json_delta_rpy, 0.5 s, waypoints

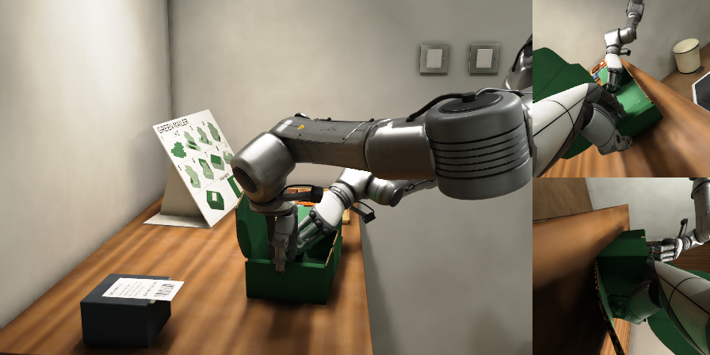R 633 -109 26, 75 5 -66, 2 99 10, 0, tips 17 42 133, 24 55 136, 5 56 134, -11 57 131. L 632 133 91, 0 -8 -100, 7 99 -8, 36, tips 14 -24 134, 25 -77 135, 7 -77 137, -11 -78 132. Base. Camera 538 1118 463, 12 -97 -22, -99 -12 -1

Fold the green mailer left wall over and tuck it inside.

{"right": {"position": {"x": 0.1, "y": -1.0, "z": -13.0}, "rotation": {"roll": -0.2, "pitch": 0.7, "yaw": -0.2}, "thumb": {"thumb_x": 2.9, "thumb_y": 26.7, "thumb_z": -11.9}, "index": {"index_x": -3.3, "index_y": -16.8, "index_z": -7.8}, "middle": {"middle_x": 0.0, "middle_y": -7.0, "middle_z": -3.5}, "ring": {"ring_x": 0.0, "ring_y": -2.1, "ring_z": -0.9}}, "left": {"position": {"x": 4.8, "y": -10.2, "z": -10.0}, "rotation": {"roll": -20.6, "pitch": 1.8, "yaw": -0.5}, "grip": 0.34, "thumb": {"thumb_x": -0.1, "thumb_y": -0.6, "thumb_z": 0.0}, "index": {"index_x": 0.0, "index_y": -0.2, "index_z": -0.1}, "middle": {"middle_x": 0.0, "middle_y": 2.0, "middle_z": -0.5}, "ring": {"ring_x": -0.4, "ring_y": 0.5, "ring_z": 0.0}}}
